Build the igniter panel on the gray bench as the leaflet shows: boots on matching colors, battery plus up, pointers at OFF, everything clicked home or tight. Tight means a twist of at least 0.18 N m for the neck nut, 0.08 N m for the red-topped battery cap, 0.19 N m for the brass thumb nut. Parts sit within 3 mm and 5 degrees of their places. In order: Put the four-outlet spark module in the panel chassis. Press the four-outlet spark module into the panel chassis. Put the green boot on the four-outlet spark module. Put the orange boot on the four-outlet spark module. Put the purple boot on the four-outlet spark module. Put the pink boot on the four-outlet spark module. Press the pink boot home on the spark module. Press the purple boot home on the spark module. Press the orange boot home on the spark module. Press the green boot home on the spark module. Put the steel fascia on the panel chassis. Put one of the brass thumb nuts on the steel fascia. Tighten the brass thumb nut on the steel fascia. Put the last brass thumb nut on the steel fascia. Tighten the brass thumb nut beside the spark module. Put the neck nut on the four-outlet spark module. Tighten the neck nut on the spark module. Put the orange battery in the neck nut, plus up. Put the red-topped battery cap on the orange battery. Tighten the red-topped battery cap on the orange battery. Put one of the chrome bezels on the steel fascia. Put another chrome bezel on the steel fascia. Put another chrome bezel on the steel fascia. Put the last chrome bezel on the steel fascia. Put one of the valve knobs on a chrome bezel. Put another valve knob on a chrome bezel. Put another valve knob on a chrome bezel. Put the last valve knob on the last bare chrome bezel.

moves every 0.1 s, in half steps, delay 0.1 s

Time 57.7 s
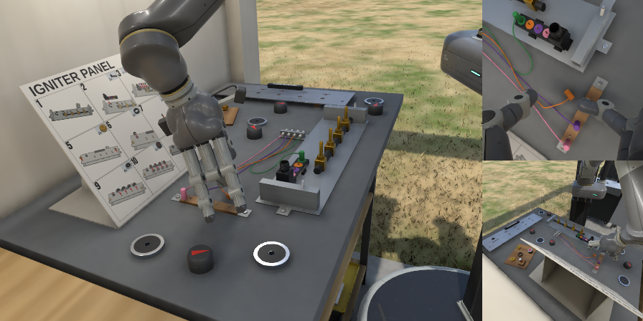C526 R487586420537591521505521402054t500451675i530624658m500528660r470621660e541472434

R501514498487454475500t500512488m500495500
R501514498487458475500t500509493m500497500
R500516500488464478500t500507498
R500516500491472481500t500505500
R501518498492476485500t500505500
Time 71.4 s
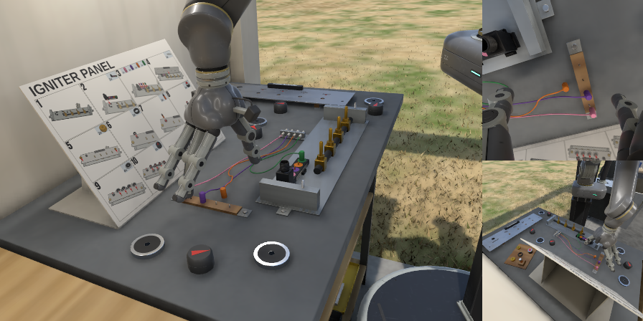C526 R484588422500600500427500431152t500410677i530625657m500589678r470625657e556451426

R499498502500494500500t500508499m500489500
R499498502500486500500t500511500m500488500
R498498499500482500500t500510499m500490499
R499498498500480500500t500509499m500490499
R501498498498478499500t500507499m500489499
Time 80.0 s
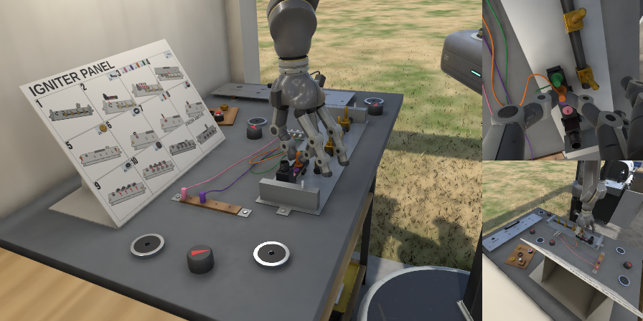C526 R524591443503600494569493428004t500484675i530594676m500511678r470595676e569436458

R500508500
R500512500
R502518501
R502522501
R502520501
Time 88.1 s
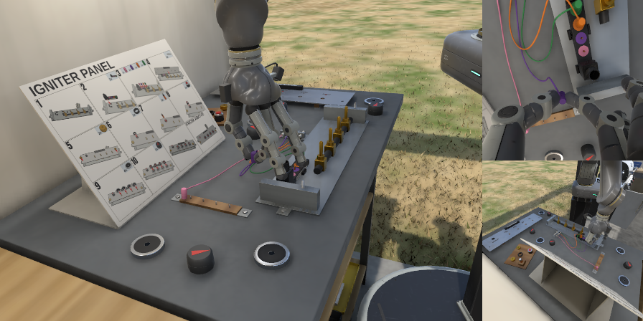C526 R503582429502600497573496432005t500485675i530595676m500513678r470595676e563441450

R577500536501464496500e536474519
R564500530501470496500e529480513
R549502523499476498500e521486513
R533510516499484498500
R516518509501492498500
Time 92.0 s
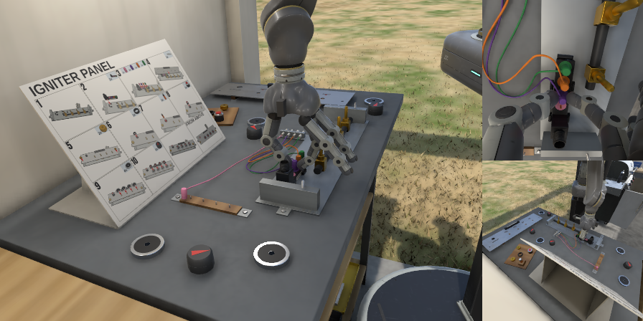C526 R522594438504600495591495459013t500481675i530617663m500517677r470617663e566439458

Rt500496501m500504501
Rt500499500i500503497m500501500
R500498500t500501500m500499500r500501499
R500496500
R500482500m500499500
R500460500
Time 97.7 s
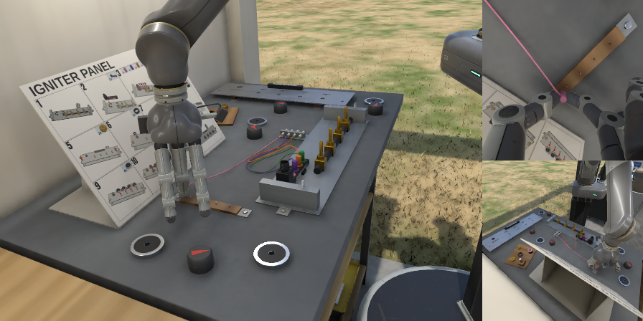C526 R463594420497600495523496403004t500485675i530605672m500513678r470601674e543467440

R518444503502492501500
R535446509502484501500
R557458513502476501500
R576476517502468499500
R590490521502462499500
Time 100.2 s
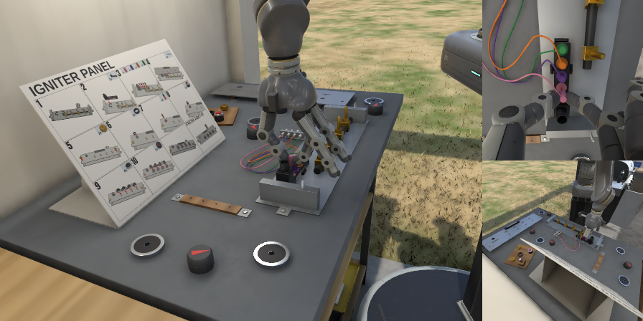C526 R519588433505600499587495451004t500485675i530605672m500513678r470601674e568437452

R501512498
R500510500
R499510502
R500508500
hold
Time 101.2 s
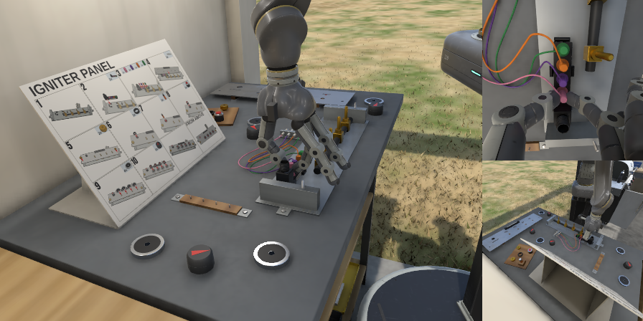C526 R519592433506600500587495451004t500486675i530605672m500513678r470601674e564440452

R502520501
hold
R502506501
R502500501
R502500501
hold
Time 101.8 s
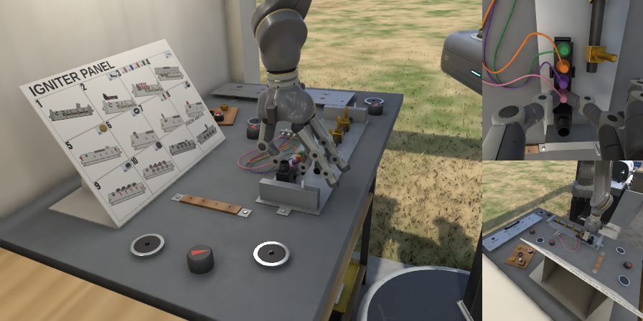C526 R519594433506600500587495451004t500486675i530605672m500513678r470601674e564441452

hold
Rt500523489i500505496m500463479r500501499
Rt500511495i500510493m500480490r500511493
Rt500496500i500517487m500500499r500515490
Rt500491501i500516488m500508501r500516489
Rt500491501m500509501r500514489
Rt500492501i500505496m500509501r500511491
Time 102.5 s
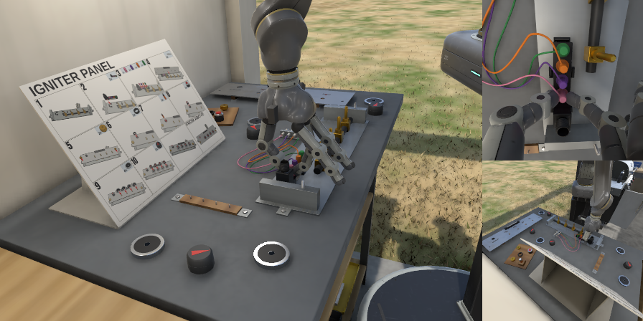C526 R519594433506600500587495451010t500482675i530616664m500515677r470614666e564441452

Rt500497500i500505495m500504500
Rm500501500
R500498500i500504496m500499500
R500494500
R500484500
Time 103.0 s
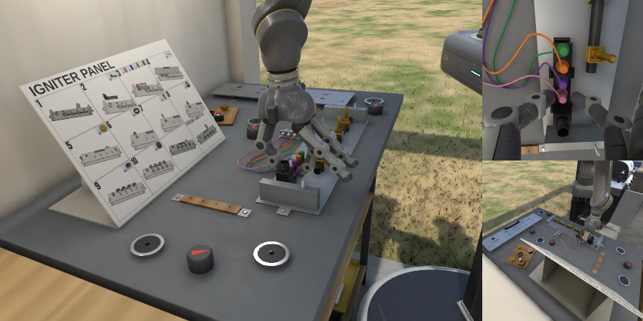C526 R519594433506600500587495451023t500476676i530620661m500523678r470625657e564441452

R500468500
R500466500i500505496
R500482500
hold
Ri500501499
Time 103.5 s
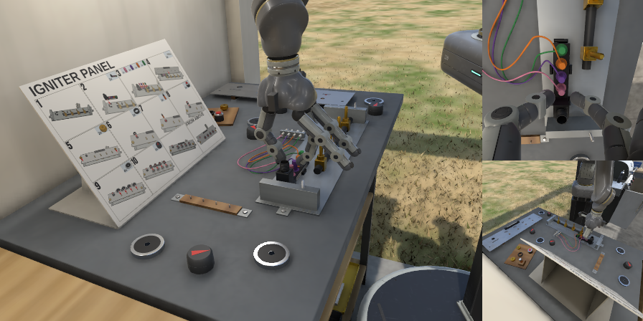C526 R519588433505600500587495451023t500476676i530624658m500522678r470625657e568437452

hold
Rt500505500m500494500
hold
R500498500499502504500m500494500
R500498500500504506500t500505500m500494500
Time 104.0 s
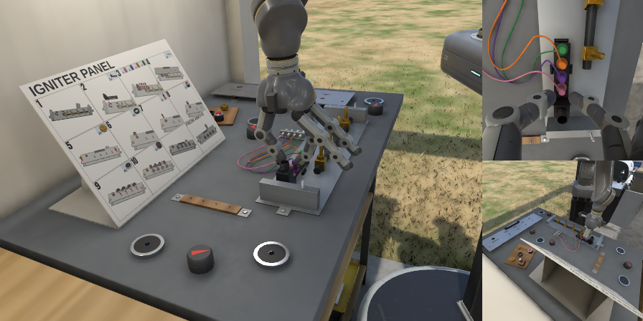C526 R519588433506600500587495451016t500479676i530625656m500518678r470625657e568437452

R499498502500504506500t500505500m500494500
R499500502501504504500m500494500
R499500502501504504500t500505500m500494499
R500498500t500505500m500495499
R500502500
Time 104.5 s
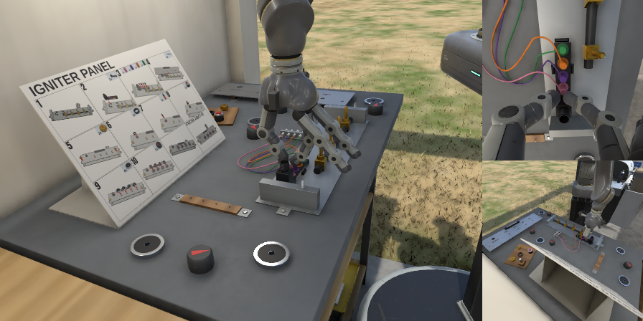C526 R519588433501600500585499448002t500485676i530625656m500510678r470625657e569436451

R502510501t500505500m500498500
R500514500t500502499i500499501m500496499r500499501
R499516502t500503498i500494505m500495498r500493506
R499514502t500502499i500493506m500495499
R497506503t500503499i500493506r500493506
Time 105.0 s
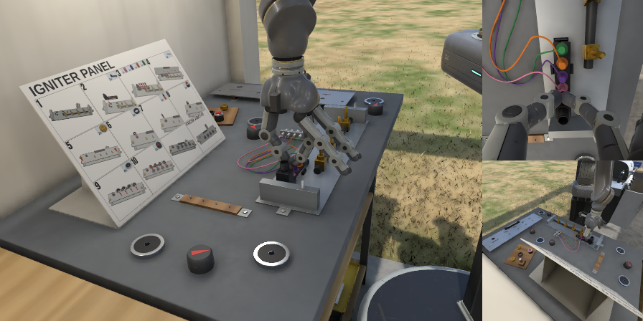C526 R519589433500600500585500448000t500488676i530624658m500507677r470623658e569436451

R500496506502506501500i500493505r500494505
R503490511502514501500i500495504r500495504
R509490517500522500500i500496503r500497502
R515498526500528500500t500503499i500496503m500496498r500499500
R511508524500524500500i500498502r500499500e503496497
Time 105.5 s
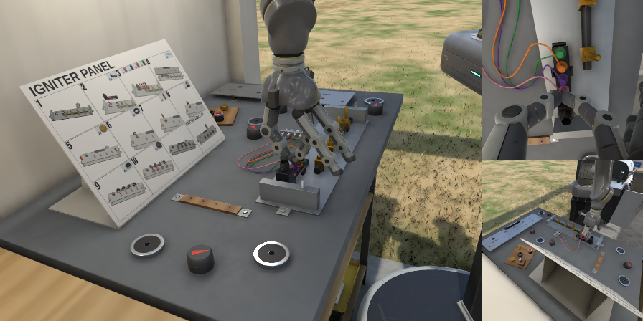C526 R520587435500600500580500439000t500487676i530615665m500507678r470614666e571435451

R505512512500512500500i500498501r500497502
R502512501i500500499
R500514500t500502499i500502498m500497499
R500512500i500499500
R500504500m500498500
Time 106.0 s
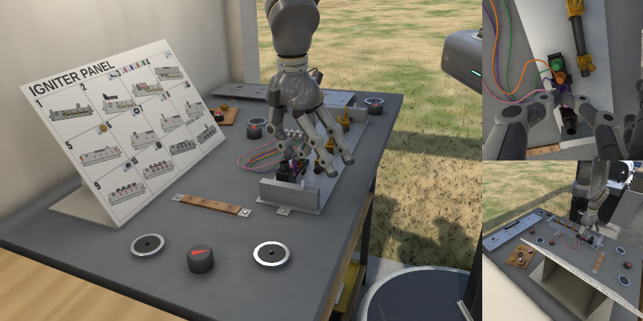C526 R521589438500600500572500431000t500487676i530612667m500506676r470611668e570435450

R501496504500504500500
R505490510500514500500m500498500
R509490517500522500500
R513496525500528500500
R512506522500524500500
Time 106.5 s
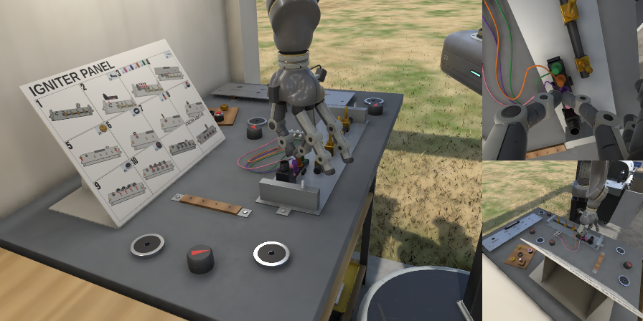C526 R522587440500600500565500424000t500487676i530610668m500507678r470611668e573433451

R507512512
R501514502500502500500
R500514500
hold
R499504502t500502498m500499500
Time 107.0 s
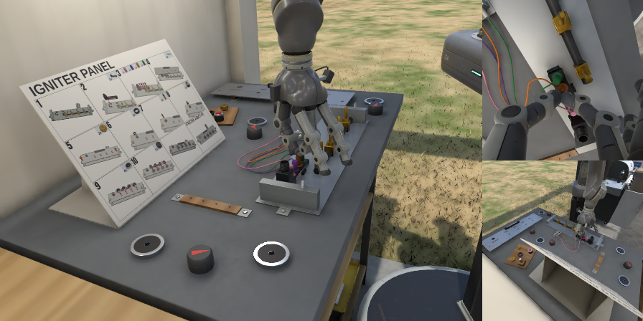C526 R524589443500600500556500417000t500487676i530610668m500506676r470611668e572434451

R501496504500504500500
R505490510500514500500
R509488517500522500500
R513496525500528500500
R511508524500524500500
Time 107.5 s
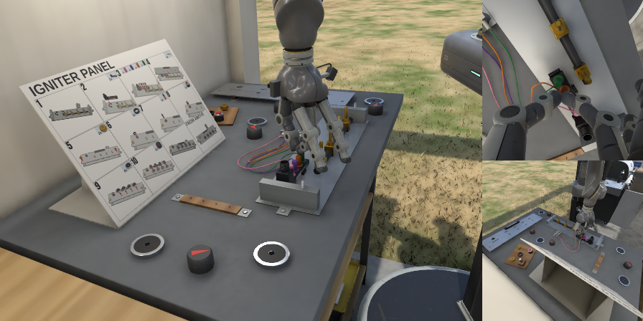C526 R525587445500600500548500412000t500487675i530610668m500507677r470611668e574432452

R505512512
R501512502
R500514500
hold
R498502501t500502500
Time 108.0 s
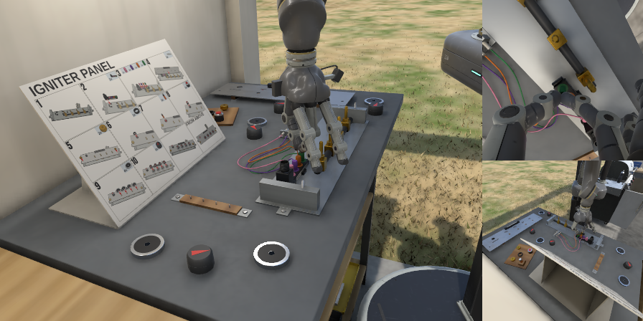C526 R527589448500600499538500408000t500486675i530610668m500506675r470611668e573433453

R499490502t500509497i500501500m500489497
R500478500t500516494i500497502m500478490r500497502
R501462498t500519492i500493504m500474486r500494503
R500454500i500492505r500493504
R500462500t500512494i500492505m500482491r500492505
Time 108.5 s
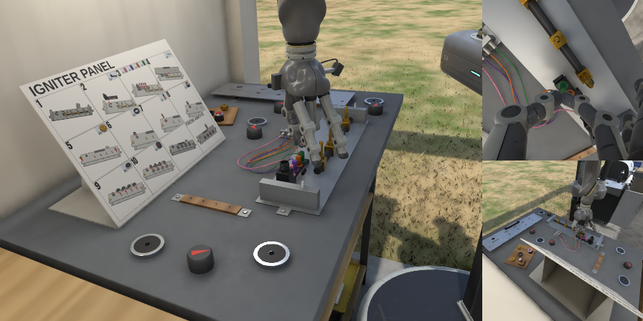C526 R527584448500600500538500408000t500488675i530608669m500506677r470608669e578430453

Rt500505497i500491504m500491496r500492504
R498498499t500499500i500491504m500499500r500491504
Rt500499499i500496502m500500499r500496502
Ri500505498m500500499r500504498
Rt500497501m500504501
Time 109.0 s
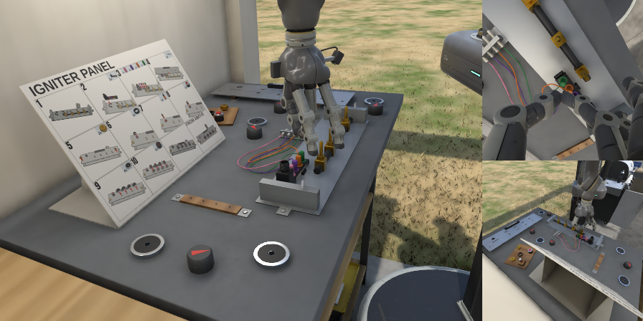C526 R527579448500600500539500408000t500486675i530596675m500507677r470596675e582428452

Rt500481507i500501500m500520507r500501500
Rt500451509i500495502m500552509r500495502
Rt500430502i500491504m500574502r500491504
Rt500441497i500492504m500562496r500491504
Rt500461492
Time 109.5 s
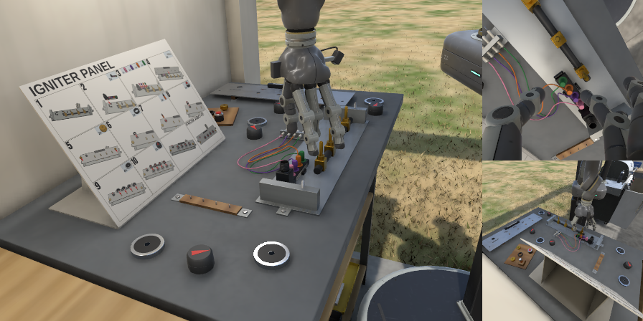C526 R527579448500600500539500408081t500448685i530596676m500553687r470596676e581428452

Rt500479493i500497501m500516494
Rt500488495
Rm500503498
R501498509500510500500t500501499
R501496525500524500500t500506502i500497501m500497501r500497501
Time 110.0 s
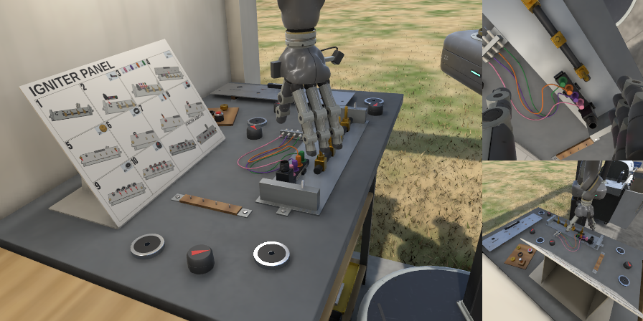C526 R527579448500600500539500408152t500407676i530590678m500591679r470590678e581428452

R499498550500542500500t500504500i500497500m500496500r500497500
R498500575500566500500t500504502i500497501m500497501r500498501
R499504592501584498500t500510504i500494502m500494502r500495502e491506508
R499504600502592499500t500500499i500501500m500501500r500501500
R498504604502596501500t500505502i500497501m500497501r500497501
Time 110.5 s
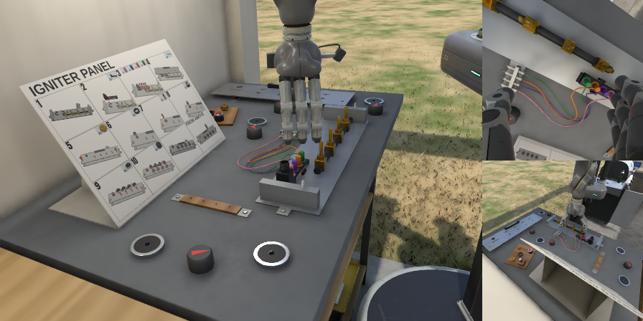C526 R527579464500600500488500401150t500413678i530586679m500587679r470587679e581428455

R499504606502596501500t500511502i500494501m500494501r500494501
R499504606502594501500t500517504i500490502m500491502r500491502
R500506602502594501500
R500504602502594501500t500490496i500505498m500506498r500506498
R499504604502594501500t500494498i500503499m500503499r500503499
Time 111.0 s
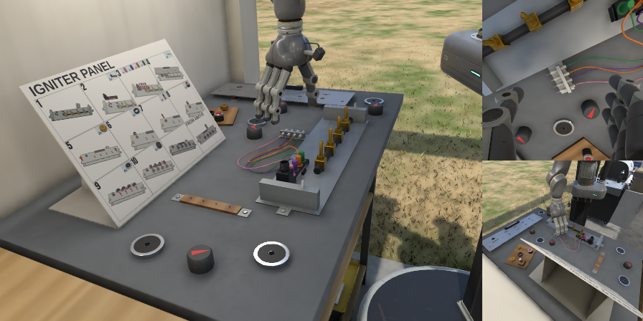C526 R526580493500600500413501450127t500428682i530577681m500579681r470579681e576432461

R498504604502594501500t500484494i500508497m500506497r500506497
R498504604502594501500t500491496m500503498
R499504604502594501500e459538519
R499506604504596501500
R498506604504594501500
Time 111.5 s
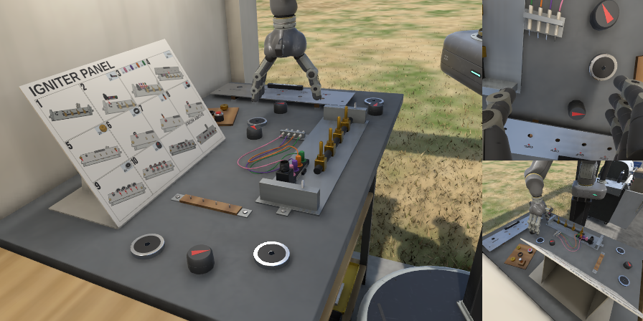C526 R526581523501600501408501540147t500414677i530585678m500585679r470585678e566441467

R498504604502594501500
R499504604503594503500
R499506604503594503500
R500504602503592503500
R498504596503586503500
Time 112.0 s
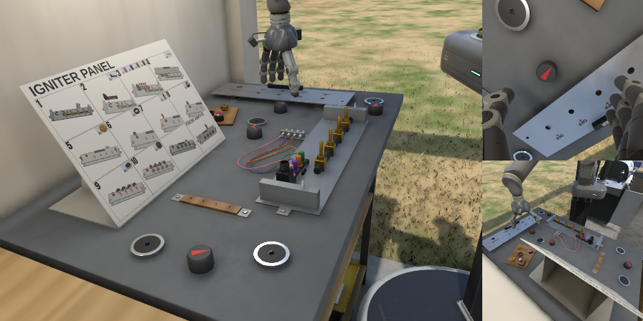C526 R526583552502600501478499597149t500413676i530586678m500586678r470585678e555457476

R498504583503576503500
R498504566504562501500
R501510546502544501500
R500520527501524502500
R500520513501510502500
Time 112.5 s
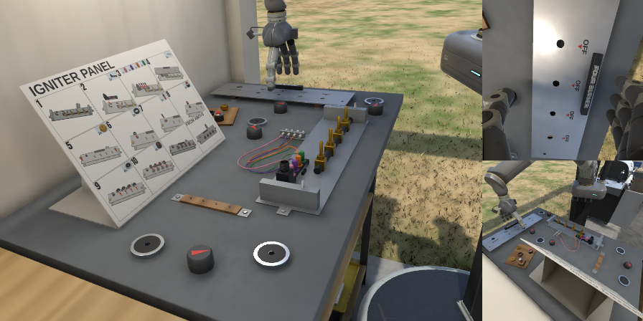C526 R526584572502600501543498590150t500413676i530586678m500586678r470585678e550472486

R499510502502502501500
R500502500
hold
hold
R499508498
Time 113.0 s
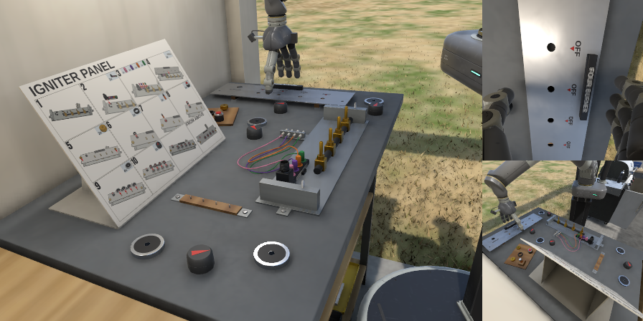C526 R526587574501600502547497588150t500413676i530586678m500586678r470585678e550475488

R499516498502498501500
R500526500e490518497
R500532500e491522501
R498534499
R500528500
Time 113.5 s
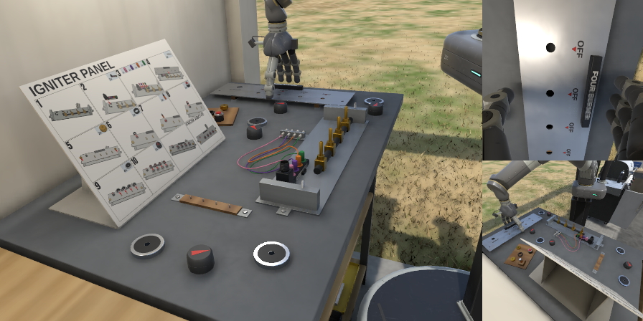C526 R526593574501600503546497589150t500413676i530586678m500586678r470585678e548478488

R502520499
R500510500
R500504500
hold
hold
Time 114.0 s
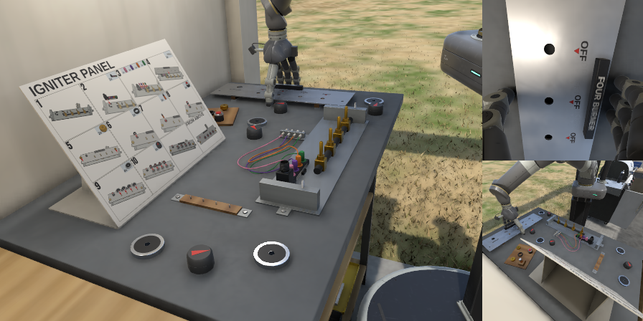C526 R526597574501600503546497589150t500413676i530586678m500586678r470585678e548481489

hold
Rt500509500i500491500m500492500r500492500
Rt500513500i500488500m500489500r500488500
Ri500488500m500489500r500489500
Rt500509500i500488500m500489500r500489500
Rt500500501i500501500m500501500r500501500
Rt500509503i500495501m500497501r500496501
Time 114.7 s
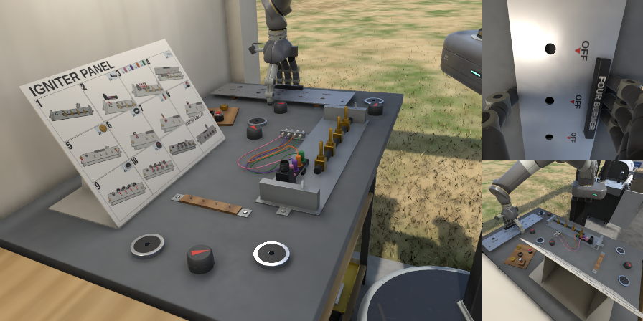C526 R526597574501600503546497589127t500422676i530572678m500573678r470573678e548480489

Rt500525505i500489502m500490502r500490502
Rt500537503i500481502m500482502r500481502
Ri500481502
Rt500538500i500477501m500479501r500478501
Rt500538500
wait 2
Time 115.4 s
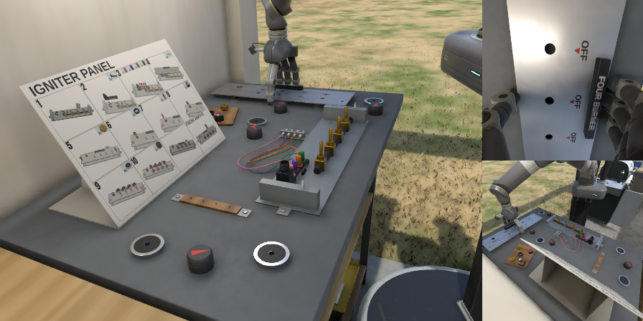C526 R526597574501600503546497589123t500424677i530570678m500570679r470570679e548480489

hold
R500498500
R500492500
R500478500
R500456500
R499434498
R499414496500498500500
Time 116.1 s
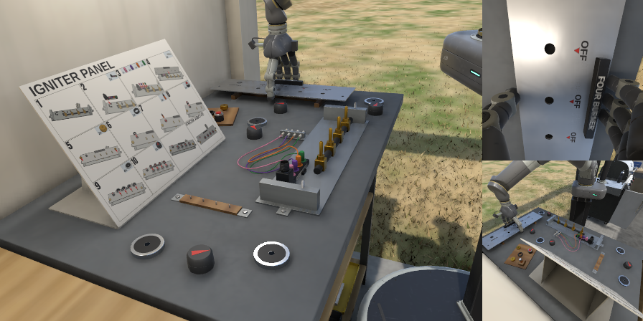C526 R526591574501600503546497589123t500424677i530570678m500570679r470570679e548478488

R501410490500496500500
R505420478500492500500
R505436462498486499500
R505450449499478498500
R509466436501472498500
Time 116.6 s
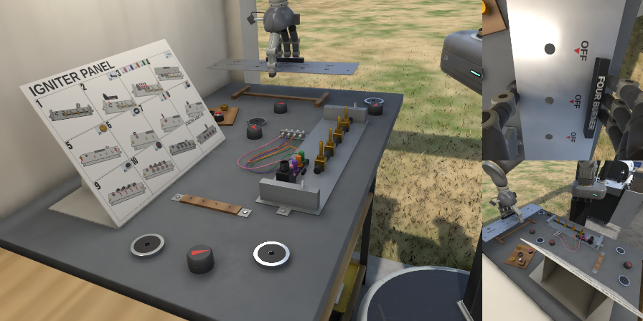C526 R526571568500600503538497592123t500424677i530570678m500570679r470570679e553463481

R512480420498468499500e516450442
R513488410498466499500e519450443
R512494407499464498500
R512496405499462498500
R512496405498462499500
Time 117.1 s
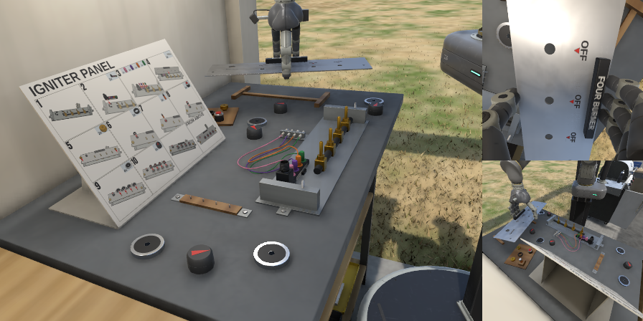C526 R529568544500600503506497600123t500424677i530570678m500570679r470570679e558448465

R512496405498462499500
R514496406498462499500
R512496405498464499500
R512496405498464499500
R513496404498462499500
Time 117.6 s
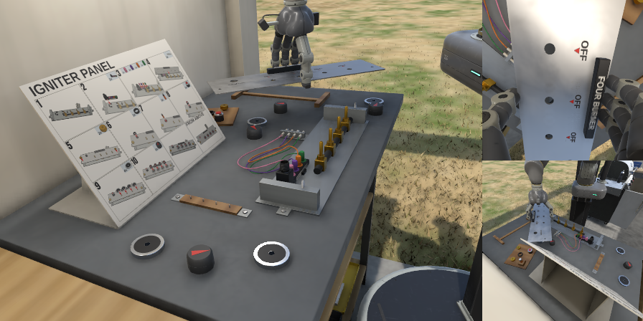C526 R533568518499600502470498595123t500424677i530570678m500570679r470570679e570435453

R514496406500462500500
R514498406501464498500
R512498405499464498500
R512496405498462499500
R514496406500462500500
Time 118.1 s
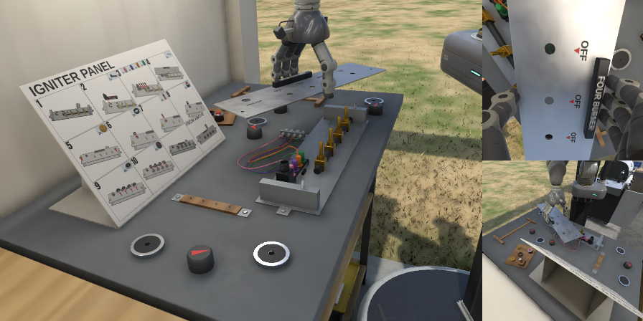C526 R536568492498600502437497578123t500424677i530570678m500570679r470570679e583427444

R514496408500464500500e539484474
R513498410498464499500e534488477
R510506419498468499500e526492485
R510516434500474500500e509502490
R508530452500480500500
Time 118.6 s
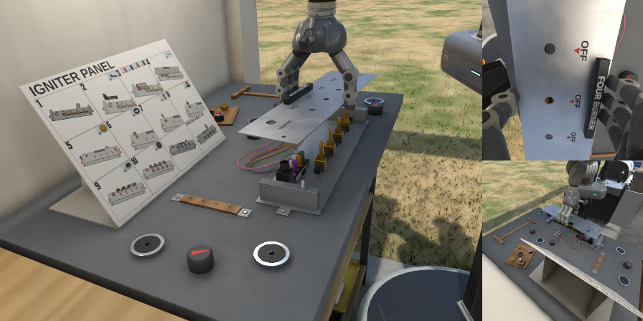C526 R539569467497600501415497553123t500424677i530570678m500570679r470570679e594422438

R504542466498488499500
R502544480498494499500
R502536492500496500500
R502524499
R500510500
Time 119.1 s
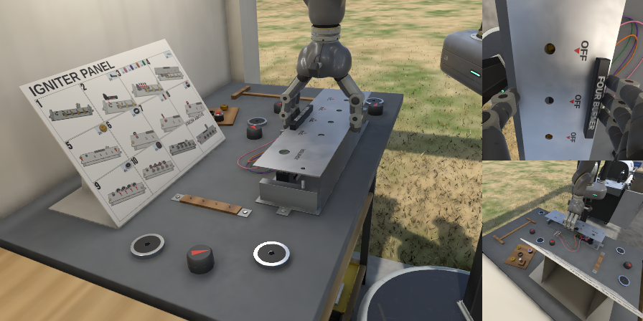C526 R540581461498600501410498544123t500424677i530570678m500570679r470570679e586426435

R500502500
hold
R502496501499500502500
hold
hold
